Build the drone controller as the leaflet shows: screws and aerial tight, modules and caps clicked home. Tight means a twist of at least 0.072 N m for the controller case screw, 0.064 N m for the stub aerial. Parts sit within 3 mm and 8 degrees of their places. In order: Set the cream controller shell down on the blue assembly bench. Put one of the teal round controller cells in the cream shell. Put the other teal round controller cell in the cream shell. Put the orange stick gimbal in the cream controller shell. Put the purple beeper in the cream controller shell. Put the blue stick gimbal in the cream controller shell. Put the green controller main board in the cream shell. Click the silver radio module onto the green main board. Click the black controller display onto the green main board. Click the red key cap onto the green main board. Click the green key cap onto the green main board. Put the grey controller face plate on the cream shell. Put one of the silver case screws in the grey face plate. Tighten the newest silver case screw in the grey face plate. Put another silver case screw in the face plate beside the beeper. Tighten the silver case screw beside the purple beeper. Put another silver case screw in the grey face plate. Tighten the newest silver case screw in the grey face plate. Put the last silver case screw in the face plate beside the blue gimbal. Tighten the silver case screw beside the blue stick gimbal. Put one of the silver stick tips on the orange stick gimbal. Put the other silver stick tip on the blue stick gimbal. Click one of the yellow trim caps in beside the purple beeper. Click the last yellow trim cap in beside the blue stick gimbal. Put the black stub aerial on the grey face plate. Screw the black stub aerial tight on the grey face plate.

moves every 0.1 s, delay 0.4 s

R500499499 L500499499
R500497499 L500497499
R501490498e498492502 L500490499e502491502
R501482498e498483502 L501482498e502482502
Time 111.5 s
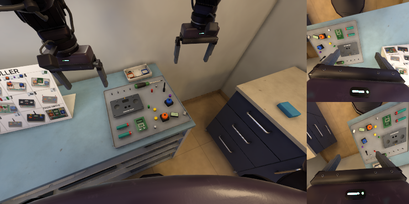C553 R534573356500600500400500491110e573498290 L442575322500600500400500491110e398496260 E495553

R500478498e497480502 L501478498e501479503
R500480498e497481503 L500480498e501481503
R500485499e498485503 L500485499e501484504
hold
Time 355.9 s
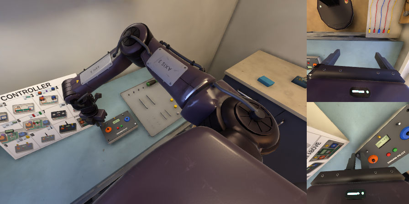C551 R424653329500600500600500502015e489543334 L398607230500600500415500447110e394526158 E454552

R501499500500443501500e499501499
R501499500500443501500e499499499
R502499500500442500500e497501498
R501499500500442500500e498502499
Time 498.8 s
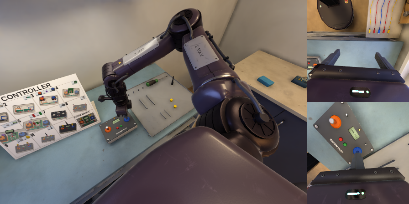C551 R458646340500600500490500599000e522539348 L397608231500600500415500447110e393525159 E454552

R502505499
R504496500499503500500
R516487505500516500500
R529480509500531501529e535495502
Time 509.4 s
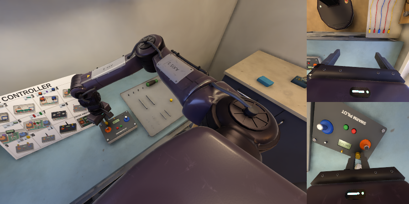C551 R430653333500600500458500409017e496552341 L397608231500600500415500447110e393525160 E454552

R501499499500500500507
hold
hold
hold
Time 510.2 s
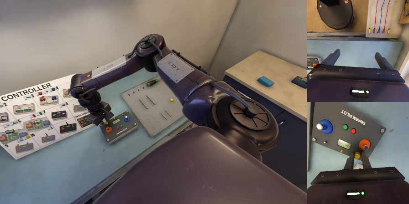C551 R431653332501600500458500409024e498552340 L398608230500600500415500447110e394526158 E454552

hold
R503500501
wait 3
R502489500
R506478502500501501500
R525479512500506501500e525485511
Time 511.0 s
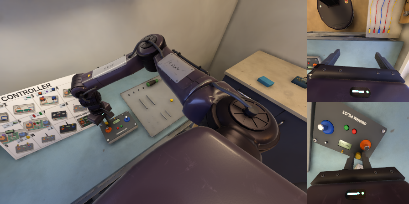C551 R432653332501600500458500409024e498552341 L398608230500600500415500447110e394526158 E454552

R547487522500511500505
R557493527500514500500
R559498529500515500500
R558500529500515500500
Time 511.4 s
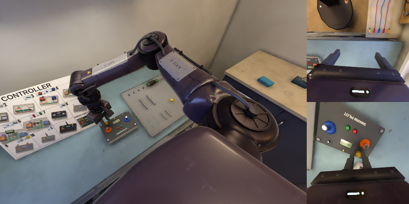C551 R433648332500600500457500410024e501550342 L398608230500600500415500447110e394526158 E454552

R557500528500514499500e554499503
R557499527500514499500e552499498
R558499527500515500500e551501493
R558500528500515500500e549503490
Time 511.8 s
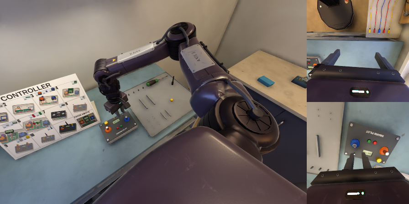C551 R455644343500600500440500420025e523547349 L398608230500600500415500447110e394525158 E454552

R558499528500514500500
R558500528500514499500
R558501528500514499500
R557500528501514500500
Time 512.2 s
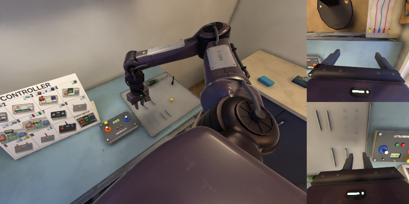C551 R480643356500600500423500436029e549546348 L398607230500600500415500447110e394525158 E454552

R555503526501514500500
R547512522500512499500
R535521517500509499500
R520522509501505500500
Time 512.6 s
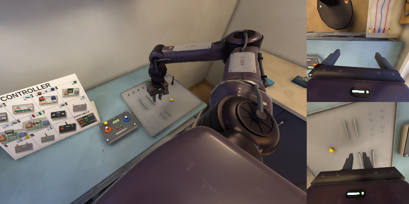C552 R506644369500600499411500454029e569550340 L397608230500600500415500447110e393525158 E454552

R507516503501502500500
R501508499
hold
hold
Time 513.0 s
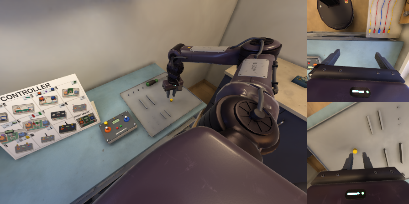C551 R526650380500600499404500471029e577552335 L397607231500600500415500447110e393525158 E454552

hold
hold
hold
R499499499
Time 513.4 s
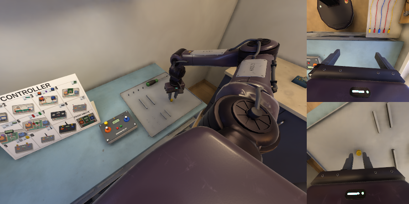C552 R528655380500600500404500473029e577553335 L397608231500600500415500447110e393525158 E454552

R498498498
hold
hold
hold
R500506499
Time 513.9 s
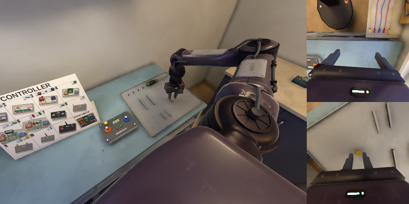C552 R528654380500600500404500473029e577553335 L397608231500600500415500447110e393525158 E454552

R500513499
R500513499
R499510498
R500506498
hold
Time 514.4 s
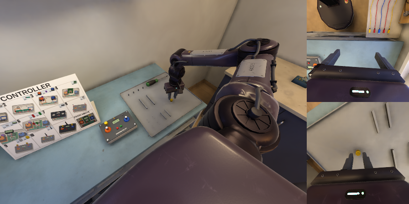C551 R528655380500600500404500473029e576553335 L397608231500600500415500447110e393525158 E454552

hold
R500498499500500500471
hold
hold
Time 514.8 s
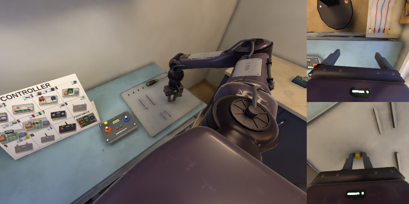C552 R528660380500600500404500473029e575553336 L397608231500600500415500447110e393525158 E454552

hold
hold
hold
hold
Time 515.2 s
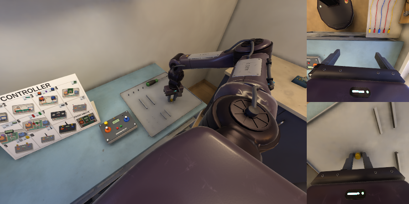C551 R528660380500600500404500473028e575553337 L397608231500600500415500447110e393525158 E454552

hold
R500489499
R498478498
R489471494500498500500
R479469489500495500500
R465474483500492500500
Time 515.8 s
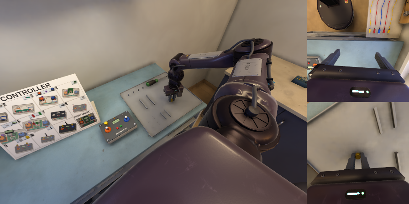C552 R528660380500600500404500473017e575553337 L397608231500600500415500447110e393525158 E454552

R453482478500489500500e477491515 Le500499503
R447490475500488500500
R445495475500488500500
R446500473499488500500
